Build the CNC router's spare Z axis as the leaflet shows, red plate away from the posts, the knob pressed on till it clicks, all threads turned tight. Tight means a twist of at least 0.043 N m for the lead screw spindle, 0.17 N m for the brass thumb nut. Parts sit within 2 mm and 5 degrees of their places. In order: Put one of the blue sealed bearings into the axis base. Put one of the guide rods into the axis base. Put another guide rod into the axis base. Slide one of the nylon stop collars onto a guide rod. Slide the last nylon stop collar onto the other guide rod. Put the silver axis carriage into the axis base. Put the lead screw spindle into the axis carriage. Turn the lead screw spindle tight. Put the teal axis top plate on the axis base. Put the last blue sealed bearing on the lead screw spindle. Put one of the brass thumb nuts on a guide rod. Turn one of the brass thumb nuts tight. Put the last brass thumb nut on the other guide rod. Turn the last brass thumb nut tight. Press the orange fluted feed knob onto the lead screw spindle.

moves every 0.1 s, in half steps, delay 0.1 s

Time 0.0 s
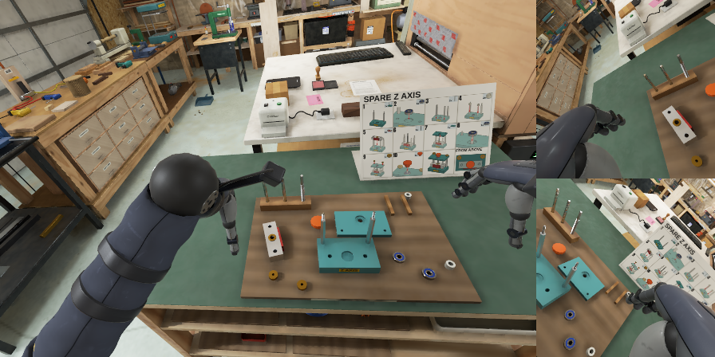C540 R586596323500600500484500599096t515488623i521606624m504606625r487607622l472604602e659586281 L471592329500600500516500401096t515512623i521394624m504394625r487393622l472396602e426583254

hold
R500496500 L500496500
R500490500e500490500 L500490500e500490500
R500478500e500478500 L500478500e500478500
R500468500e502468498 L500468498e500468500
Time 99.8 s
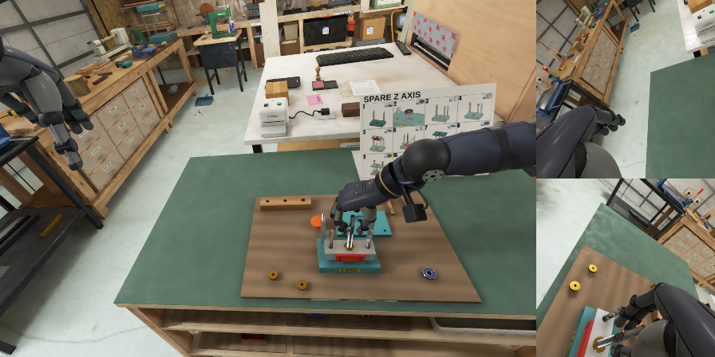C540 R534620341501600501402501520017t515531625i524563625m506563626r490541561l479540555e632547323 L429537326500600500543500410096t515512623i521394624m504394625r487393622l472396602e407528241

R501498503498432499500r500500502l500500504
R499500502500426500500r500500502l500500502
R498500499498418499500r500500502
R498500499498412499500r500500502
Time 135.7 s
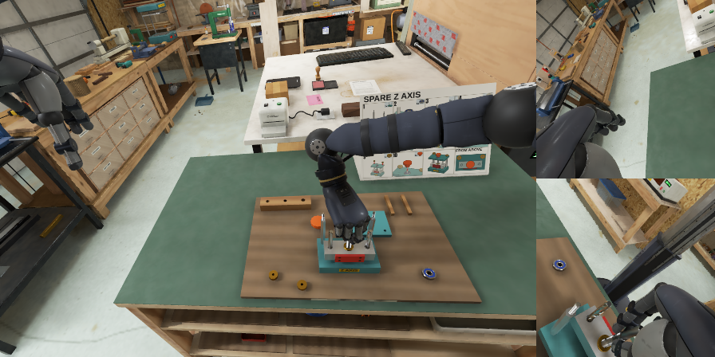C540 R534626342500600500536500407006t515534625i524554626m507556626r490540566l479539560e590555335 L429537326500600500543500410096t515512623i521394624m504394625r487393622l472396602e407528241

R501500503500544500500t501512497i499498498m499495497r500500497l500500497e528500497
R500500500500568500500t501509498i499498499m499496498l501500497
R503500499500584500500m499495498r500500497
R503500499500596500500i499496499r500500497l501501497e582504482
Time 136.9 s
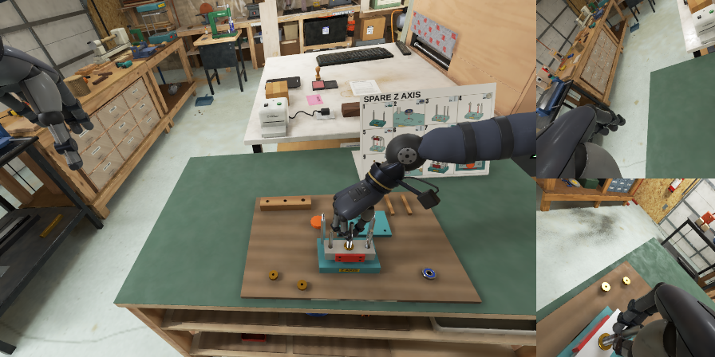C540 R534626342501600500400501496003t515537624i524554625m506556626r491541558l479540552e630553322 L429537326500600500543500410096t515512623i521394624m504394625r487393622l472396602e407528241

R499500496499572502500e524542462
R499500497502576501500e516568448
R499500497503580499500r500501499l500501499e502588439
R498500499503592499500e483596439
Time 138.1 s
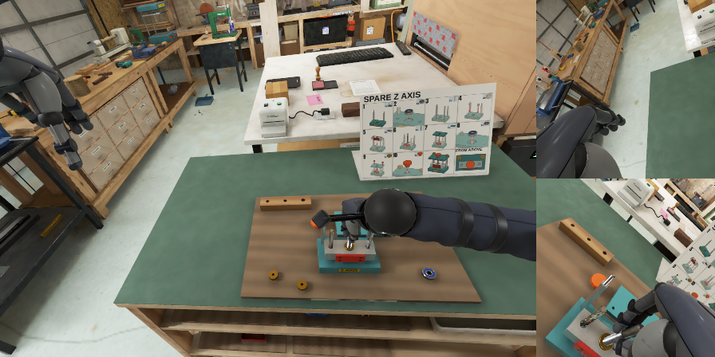C540 R534627341499600500502500600003t515537624i524554625m506556626r490543556l478542551e613591300 L429537327500600500543500410096t515512623i521394624m504394625r487393622l472396602e407527241

R500498500r500500501
hold
R501498498500496500500t501505498i499498499m500496498
R501498498500478500500t500502500i500499500m500499500
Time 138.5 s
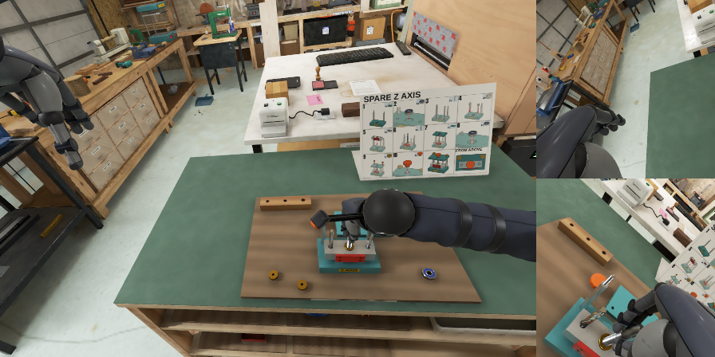C540 R534627341500600500500500600004t515536624i524554625m506556626r490543557l478542552e613591300 L429537327500600500543500410096t515512623i521394624m504394625r487393622l472396602e407528241

R501498498500458500500t500499500i500501500m500501500r500501499e545468517
R502498501500432500500t500498500i500502500m500503500
R502500501500412500500t500497500i500503500m500504500
R502500501499402502500t500496500i500504500m500505500
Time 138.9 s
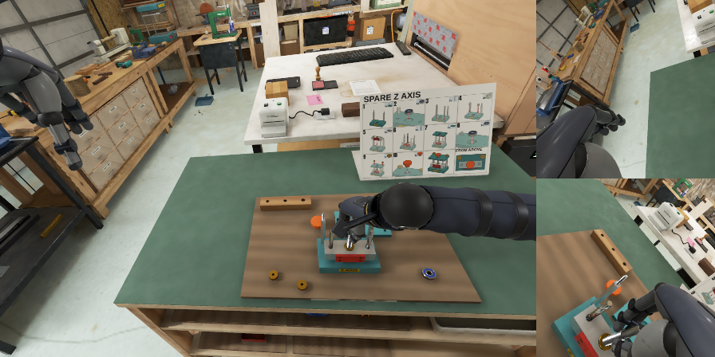C540 R534627341501600500455500589009t515534625i524557626m506559626r490543556l478542552e625581304 L430537326500600500543500410096t515512623i521394624m504394625r487393622l472396602e407528241

R501500498499398502500t500496500i500506500m500505500r500498504l500499501
R500500500499400502500r500499504l501498505
R500500500499406502500t500499500r500498506l500499503e515414556
R501498503499414502500r500500504l501498504e498412563
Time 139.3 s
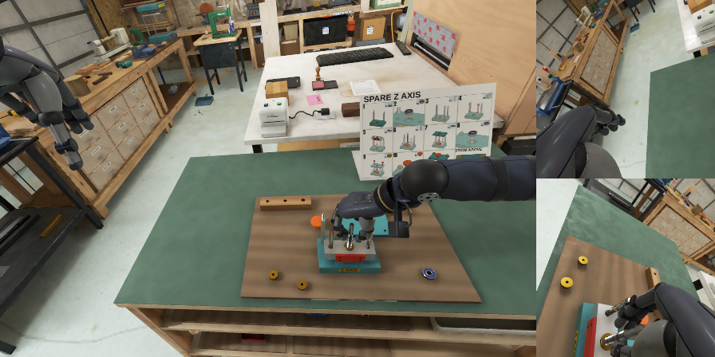C540 R534627341501600500407501536017t515531625i524563626m506563626r490542561l478540555e633564314 L430537326500600500543500410096t515512623i521394624m504394625r487393622l472396602e407528241

R502498505499422502500m500499499l501498503e486430554
R502500505497426501500r500500502
R501498503498424499500l500500502
R498498499500416500500r500500502
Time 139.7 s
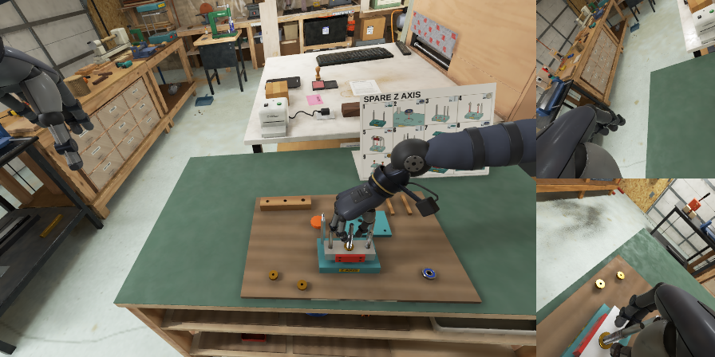C540 R535627342501600500402501479017t515530625i524563626m506562625r490541564l479538558e628555323 L429537327500600500543500410096t515512623i521394624m504394625r487393622l472396602e407528241

R498500499499408502500r500499501
R497500501499402502500r500499501l500500501
R497500501500398500500
R497500501501394498500r500500501e405500535
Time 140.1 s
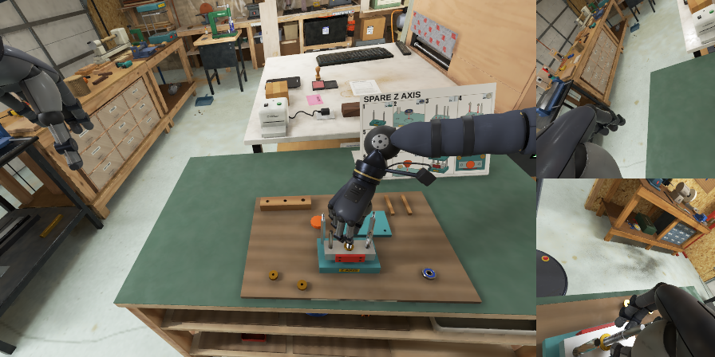C540 R534627342499600500440500420017t515531625i524563626m506562625r490540565l478539559e614559329 L430537327500600500543500410096t515512623i521394624m504394625r487393622l472396602e407528241

R498500499501394498500
R498498499501394498500
R500500500501402496500
R499500502501420496500e434488513
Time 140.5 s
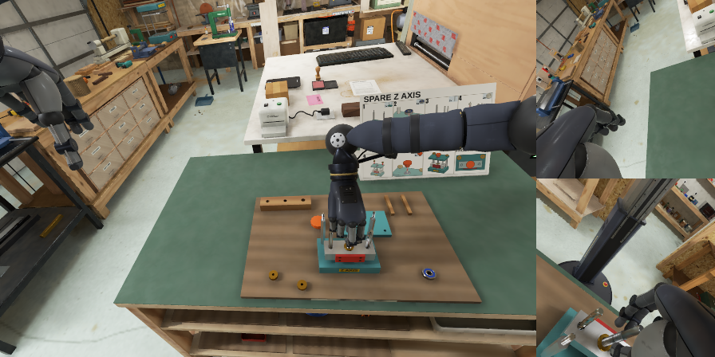C540 R534626342499600500512500401017t515531625i524563626m506562625r490541566l478539560e595558334 L429537326500600500543500410096t515512623i521394624m504394625r487393622l472396602e407528241

R500500500501446498500
R502500501501476498500
hold
hold
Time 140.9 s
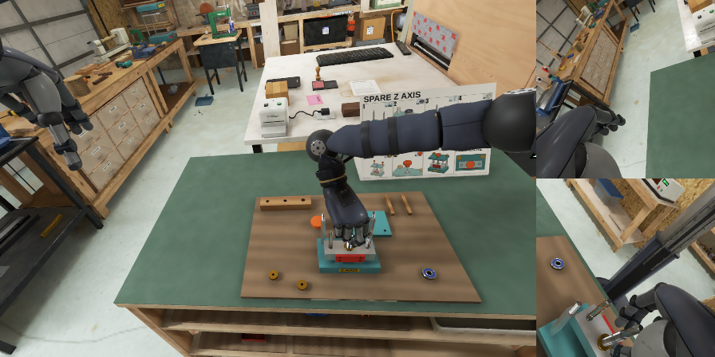C540 R534627342500600499535500406017t515531625i524563626m506562625r490541566l478539560e590556335 L429537326500600500543500410096t515512623i521394624m504394625r487393622l472396602e407528241

R500500500
Rt500506500i500494500m500496500
R498500499502498501500
Rt500506500i500494500m500495501
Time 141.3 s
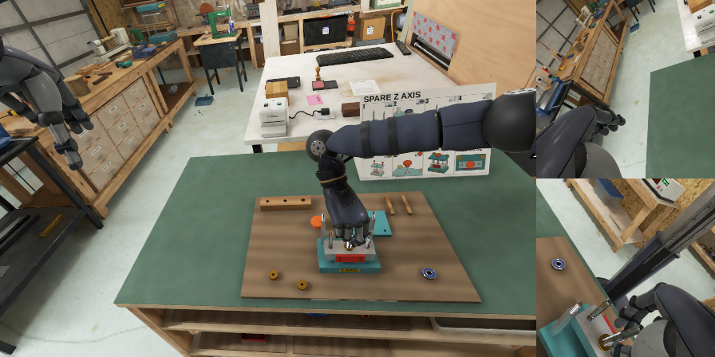C540 R534627342500600500536500407010t515534625i524559626m506560625r490541566l478539560e589556335 L429537326500600500543500410096t515512623i521394624m504394625r487393622l472396602e407528241

Rt500506499i499494499m500495500
Rt500501500i499494500m500495500
Ri500499500
R500500500500510500500t500507498i499497499m500498499
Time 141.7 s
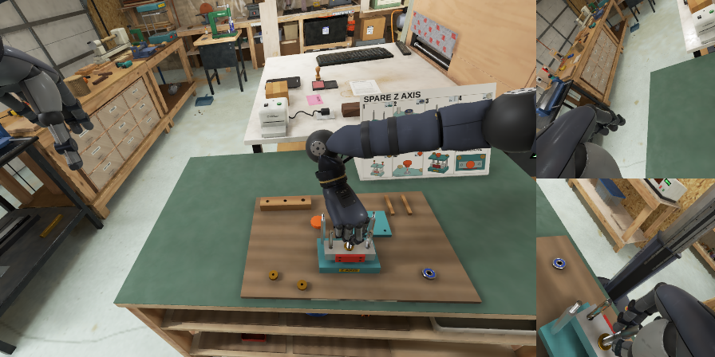C540 R534627342500600500536500407005t515535625i524555626m507556626r490541566l478539560e589556335 L430537326500600500543500410096t515512623i521394624m504394625r487393622l472396602e407528241

R500500500500530500500t501513496i499496498m499497498r500500497l501501498
R500500500500554500500t501514495i499495497m499496497
R502500501500576500500i499494497m499495497l501501497
R502500501500590500500t502511496i498492497m500494497r500500497l501500497e573504485
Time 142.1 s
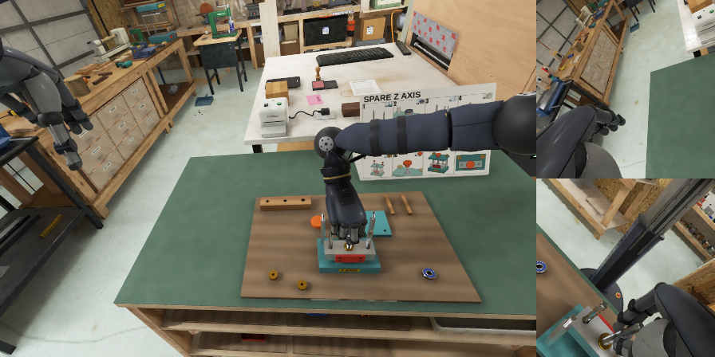C540 R534627342500600501499501400002t515539624i525556625m506556625r490541563l479540557e597558333 L429537327500600500543500410096t515512623i521394624m504394625r487393622l472396602e407528241

R503500499499600502500t502512496i498491497
R503500499501604503500r499500497l500500498
R503500499501606503500r499500497l500500498e596494467
R501500498499604502500t504513496i498494498l500500498
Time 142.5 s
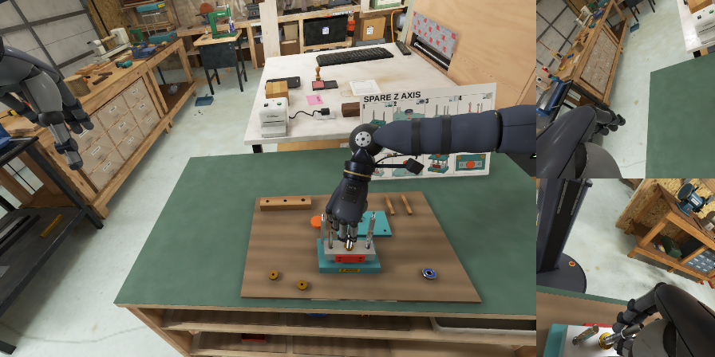C540 R534627342501600501430501428001t512538624i525554625m506556625r490541560l479540554e616558328 L430537326500600500543500410096t515512623i521394624m504394625r487393622l472396602e407528241

R501500498499596502500t504513496m500493497r500501497l500501498
R501500498502590501500
R499500497502584501500
R499500496499578502500t507513496m499491496r500501498l500501498e538508471
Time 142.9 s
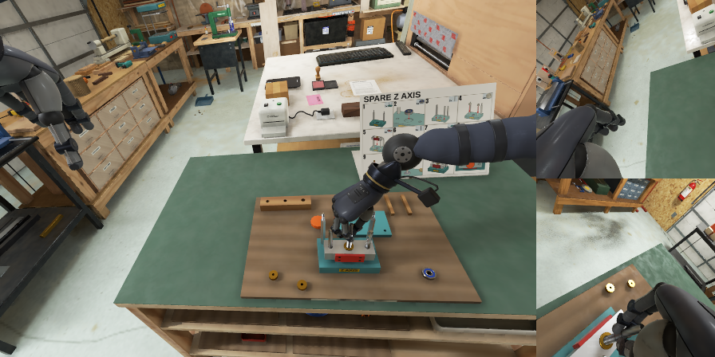C540 R534627342501600501401501488001t510539624i524552625m507557626r490541557l478541552e629556322 L430537326500600500543500410096t515512623i521394624m504394625r487393622l472396602e407528241

R499500496499578502500e530538457
R497500497500580500500t510512496i499498499r500501499e517568445
R496500499500584500500e502590433
R498500499502594501500t512512496m499489495r500501500e484596431
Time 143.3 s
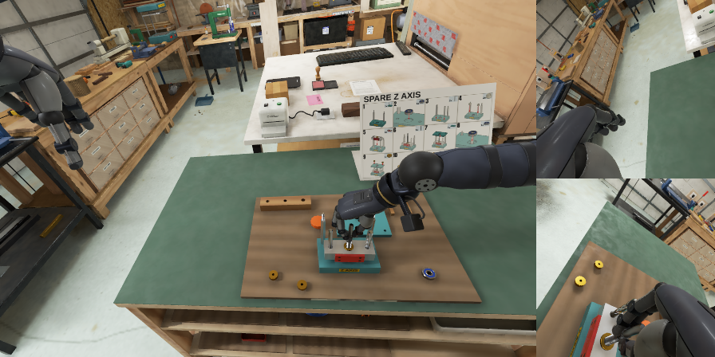C540 R534627341500600500411500545000t507541623i524550624m506557626r490542556l478542551e633568311 L430537327500600500543500410096t515512623i521394624m504394625r487393622l472396602e407528241

R498500499502602501500
R497498501500606500500t513511497i499501500m499489495
R497500501500606500500
R498500499501592498500
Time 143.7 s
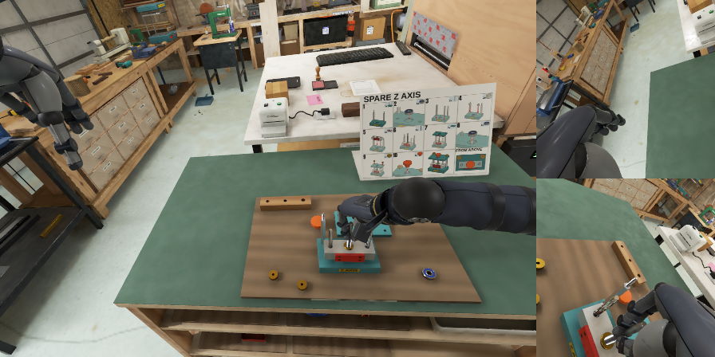C540 R534627341499600500467499594000t517541623i522549623m506560627r490543556l478542551e622587299 L429537326500600500543500410096t515512623i521394624m504394625r487393622l472396602e407527241

R501500498499574497500t502509496i501503501
R503500499499546497500t499508497i500498500m500486493
R503502499499520497500
hold
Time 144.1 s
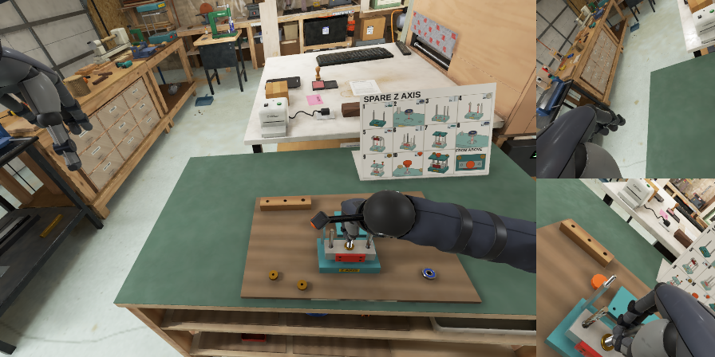C540 R533627341499600500503500600000t518540624i523549624m506559626r490543556l478542551e611594295 L429537326500600500543500410096t515512623i521394624m504394625r487393622l472396602e407527241

Rt498510497i500499500
Rt498509497m499488495
R503500499t499504499m500495498
Rt501500500i500501500m500501500
R503492499t500498500i500502500m500502500
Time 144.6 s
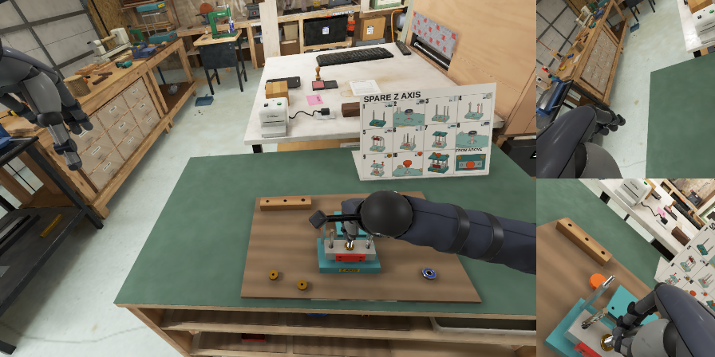C540 R533627341500600500503500600000t518539624i523549624m507559627r490543556l478542551e610594295 L429537326500600500543500410096t515512623i521394624m504394625r487393622l472396602e407527241

R503484499t500497500i500503500m500503500
R501466498t500496500i500504500m500503499e499492516
R501450498t499493500i501511500m500506499r500498502l500499501
R500446500t498494500i501513500m500503499r500498506l501498505
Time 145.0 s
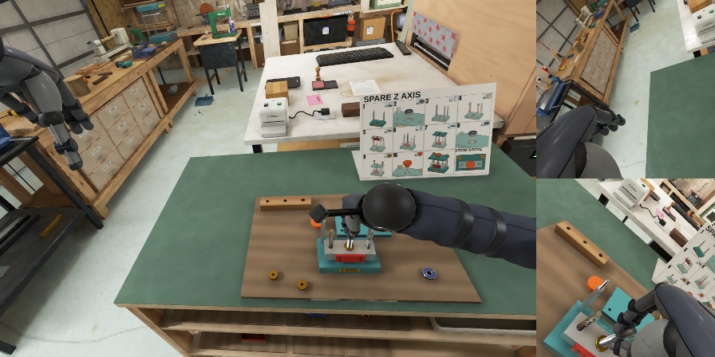C540 R534620341500600500503500600010t518534624i524555624m507564626r490542556l478541551e610593298 L429537327500600500543500410096t515512623i521394624m504394625r487393622l472396602e407528241

R500452500t498495500i500513501r500500505l500499504
R500468500t498498500i500505501m500499500r500499503l501498504
Ri500500501r500500502l500499504
Rt499499500
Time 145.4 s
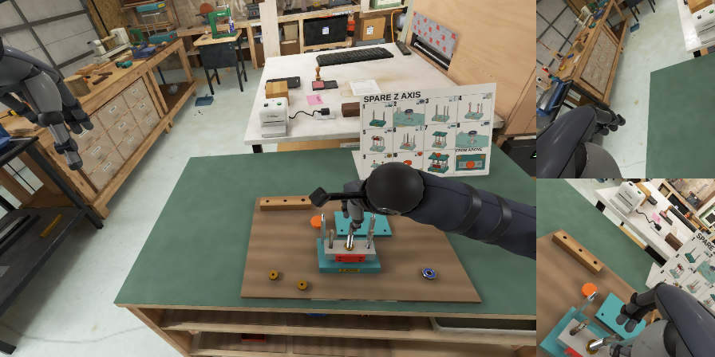C540 R534613341500600500503500600020t516530624i524566625m507565626r490541562l479539556e608592300 L429537326500600500543500410096t515512623i521394624m504394625r487393622l472396602e407528241

Rr500500502l500501503
Rr500500502l501500501
Rt499498501i500503501m500501500
Rt499488502i500515502m500509501r500498508l501499503
Rt499473502i498529502m499521503r499500529l501497517
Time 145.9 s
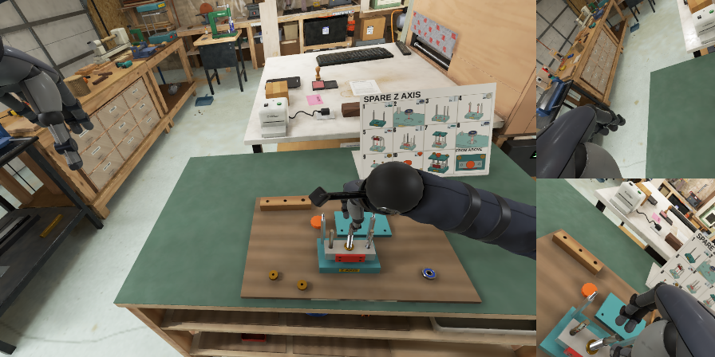C540 R534613341500600500503500600027t515526625i524570627m507567626r491540566l479538560e608592300 L429537326500600500543500410096t515512623i521394624m504394625r487393622l472396602e407528241

Rt500465499i498533499m498534501r496532554l498514542
Rt501470496i497524496r496558548l493548545
Ri498513496m498521496r498559526l492563525
Rm499510498r501539504l493548503
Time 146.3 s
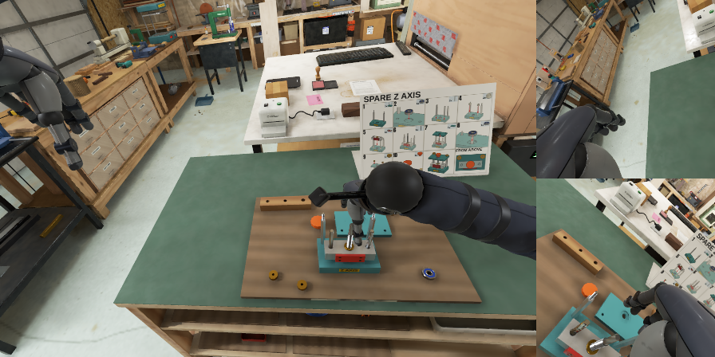C540 R534613341500600500503500600096t515490624i521600626m505601627r487589623l473579610e608592300 L429537326500600500543500410096t515512623i521394624m504394625r487393622l472396602e407528241

Rr501517498l500521495
Rr500507499l501507497
Rr500503499l501505497
hold
